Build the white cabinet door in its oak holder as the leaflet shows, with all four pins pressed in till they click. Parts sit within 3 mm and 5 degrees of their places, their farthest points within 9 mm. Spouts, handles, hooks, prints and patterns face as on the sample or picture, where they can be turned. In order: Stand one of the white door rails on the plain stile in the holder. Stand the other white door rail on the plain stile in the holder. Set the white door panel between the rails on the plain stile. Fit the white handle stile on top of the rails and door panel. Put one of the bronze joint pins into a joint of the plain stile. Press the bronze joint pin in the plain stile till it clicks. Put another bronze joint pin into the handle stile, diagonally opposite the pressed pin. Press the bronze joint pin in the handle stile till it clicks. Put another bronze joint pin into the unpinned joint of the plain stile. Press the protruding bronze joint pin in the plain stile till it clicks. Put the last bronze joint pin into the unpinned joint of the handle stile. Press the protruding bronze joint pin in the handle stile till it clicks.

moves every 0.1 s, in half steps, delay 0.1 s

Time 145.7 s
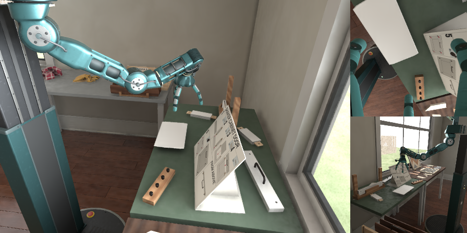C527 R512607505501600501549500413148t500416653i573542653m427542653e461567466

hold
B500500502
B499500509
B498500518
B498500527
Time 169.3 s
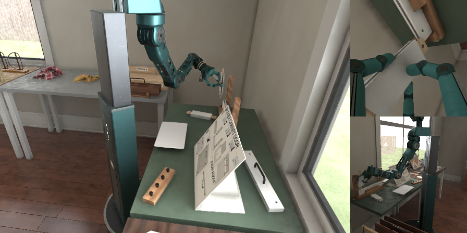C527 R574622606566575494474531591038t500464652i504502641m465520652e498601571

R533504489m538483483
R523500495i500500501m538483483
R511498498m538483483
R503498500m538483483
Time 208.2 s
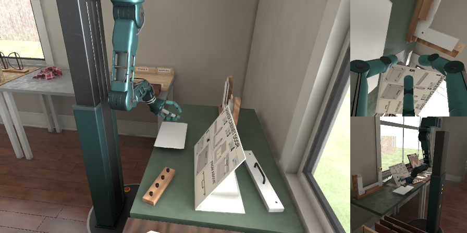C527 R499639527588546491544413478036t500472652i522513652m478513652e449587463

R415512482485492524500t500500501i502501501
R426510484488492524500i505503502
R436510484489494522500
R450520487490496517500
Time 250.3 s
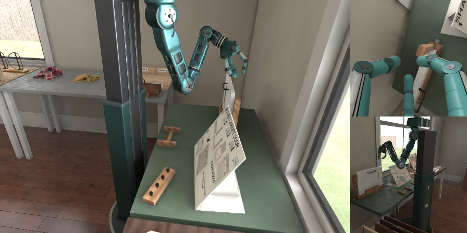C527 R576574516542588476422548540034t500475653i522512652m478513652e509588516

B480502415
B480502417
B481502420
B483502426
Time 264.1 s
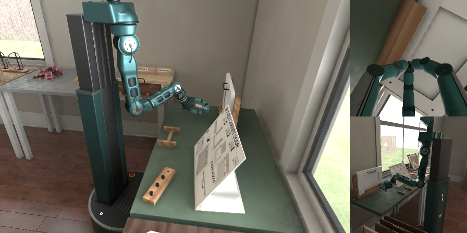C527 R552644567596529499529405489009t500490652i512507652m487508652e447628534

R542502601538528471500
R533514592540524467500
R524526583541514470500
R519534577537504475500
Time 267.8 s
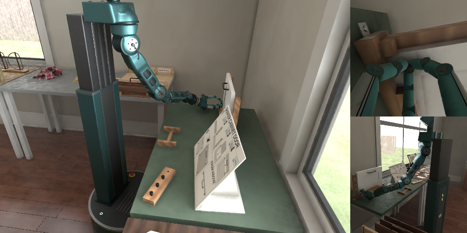C527 R579654605599500487491423436012t500489653i513508653m486508652e475616560

Rt500498500i502501500m499501500
Rt500496500i503502500m497502500
Rt500490500i507504500m493504500
Ri505503500m495503500
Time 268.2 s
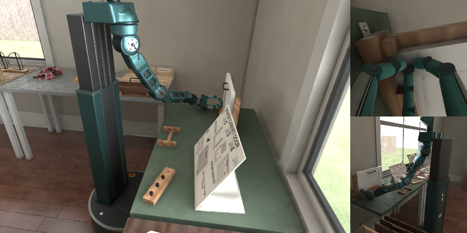C527 R580654605599500487491423436018t500485653i515509652m484509652e475616560

Ri502501500m498501501
Rm501499501
R497500500
R494500501
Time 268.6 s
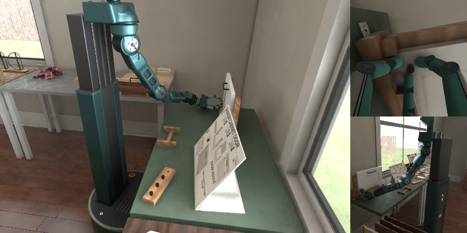C527 R580654605599500487491423436028t500478653i519511652m480511653e475616560

R487500501
R479500502
R474498501
R477496498
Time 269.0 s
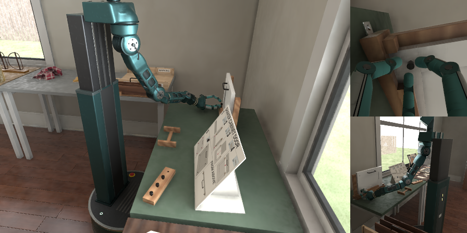C527 R576654605599500487492423436027t500478653i519511652m481511653e472618559

R485498497
hold
hold
R503500500t500502500i499500500m502499500
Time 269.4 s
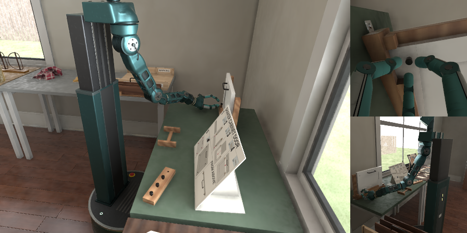C527 R574654605599500487492423436027t500478653i519511652m481511653e470619558

R503500500t500506500i496498500m505497500
R504500498
R504500498t500506500i496498500m505497500
R506500499t500506500i496498500m505497500
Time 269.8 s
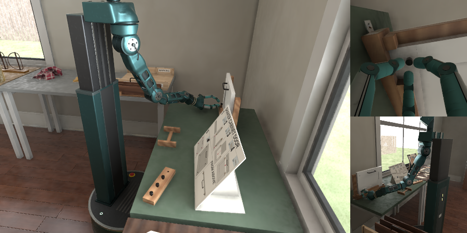C527 R574654605599500487491423436018t500483653i516509652m485508653e470619558

Rt500506500i496498500m505497500
R504500501i496497500m504498499
R506498499i499499500
R506498499t500504498i495497498m506496497
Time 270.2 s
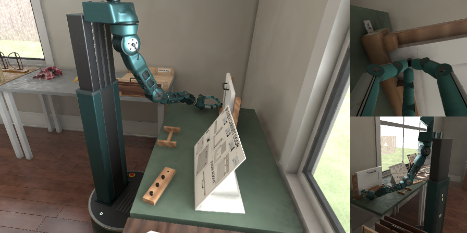C527 R575654605599500487491423436006t500490653i511506653m491505653e471619558

Rt500500499i498499500m501500500
R506500499t500499500i498499500
R508500499
R511498498
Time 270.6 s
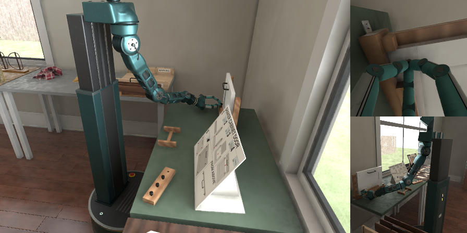C527 R576654605599500487491423436003t500490652i509505652m492505652e472618558

R511498498
R516498499
R518500498
R521500498i500500501m499501501
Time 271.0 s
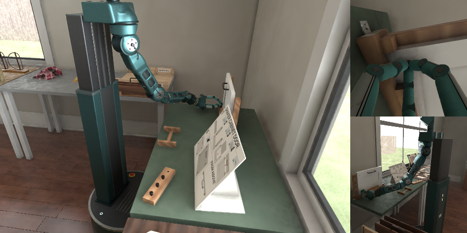C527 R578653604599500487491423436003t500490652i509505652m492505652e473617559

R520500497
R517500497i500500501
hold
R517500497
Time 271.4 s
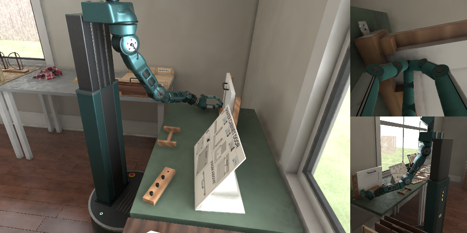C527 R578653604599500487491423436003t500490652i508505652m492505652e474617560

hold
R514500498t500497500i504502501m495503501
R506500499t500490500i510506501m489506501
R493500500t500482500i517510501m482510501
R470500501t500487500i517510501
R452498503502502501500t500494500i507504500m494503500
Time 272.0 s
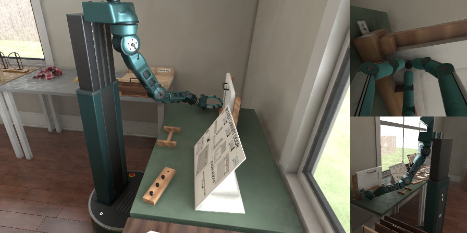C527 R578654604599500487491423436023t500480652i517510653m483510652e473617559

R447490492506508502500i500500499m501500500
R456484476510514503500t500501500i497498500
R465478453517522507500
R469472434524530512500
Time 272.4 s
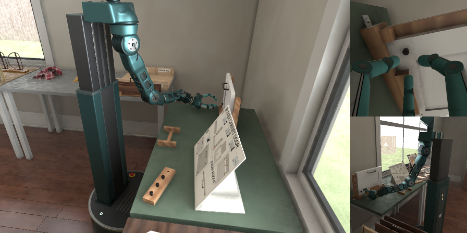C527 R568652602598502482489426434036t500474652i523513652m477513653e465622555

R464468416530536516500
R459466405533540519500
R456468400535542520500
R452470398535540523500
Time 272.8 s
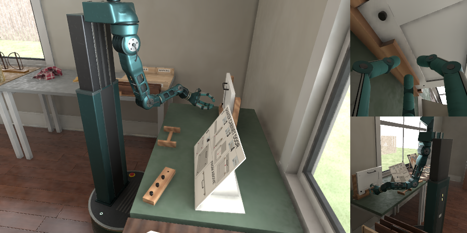C527 R560646585590520461479440423034t500474652i522513653m478513652e458625547

R449474395537538524500
R446474393537538524500
R446476393534538524500
R447478391533536523500
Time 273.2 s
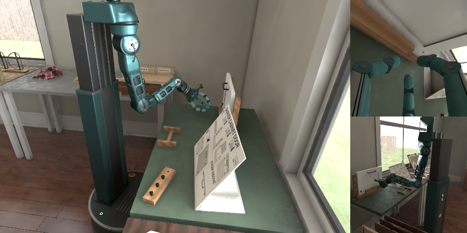C527 R546640559568551447464459416034t500474652i522513653m478513652e451628537

R451480389529536521500
R454482384528536520500
R456486383524536517500
R458490382523536516500
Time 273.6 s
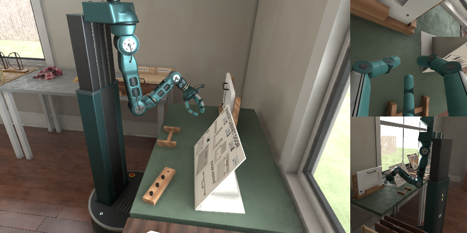C527 R536637539548570446451471418034t500474652i522513653m478513652e449628534

R458492382522536513500
R458494382521536512500
R454498384521536512500
R452502385522538511500
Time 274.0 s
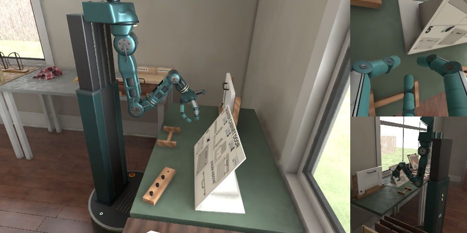C527 R526636514526583450433478429034t500474652i522513653m478513652e450628530

R452506385523538509500
R453510383523536506500
R456512383524536505500
R458512382524536505500
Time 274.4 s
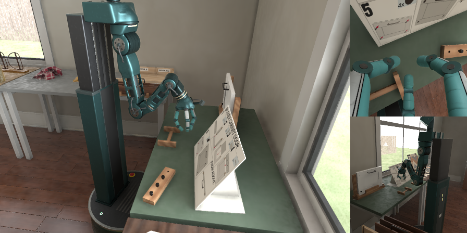C527 R514637489509592462417485445034t500474652i522513653m478513652e453628524

R460514381522536503500
R460514381522534501500
R458512382521532498500
R456512386521532498500
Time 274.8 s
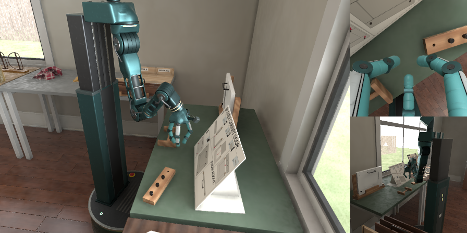C527 R505640464499598478406492467034t500474652i522513653m478513652e457625511

R454512396518530498500
R454514406517526497500
R458520424512522496500
R466526441510518497500
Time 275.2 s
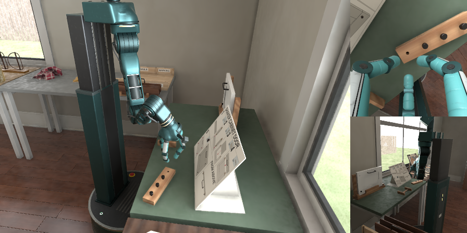C527 R494644440499600496401498489034t500474652i522513653m478513652e456619493

R477534464507510497500
R488538482503504500500
R496534495
R500524500
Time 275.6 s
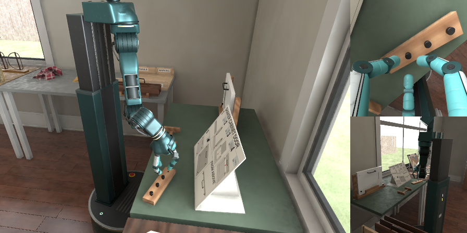C527 R489651433500600501400500496034t500474652i522513653m478513652e454618491

R499512502
R500504500
hold
hold
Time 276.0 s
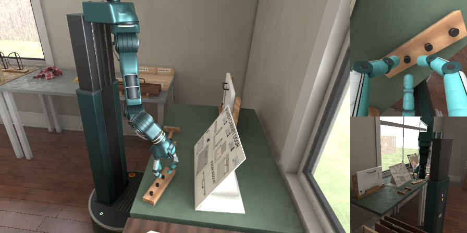C527 R489654433500600500400500496034t500474652i522513653m478513652e453618492

R502508501
R502518504
R502526504
R502530501
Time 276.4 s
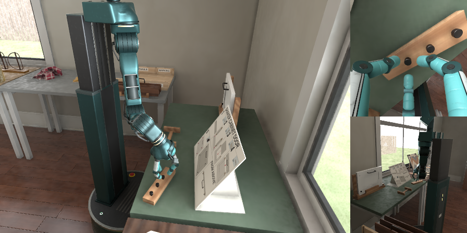C527 R490657434500600500400500496034t500474652i522513653m478513652e453619493

R500526500
R500520500
hold
hold
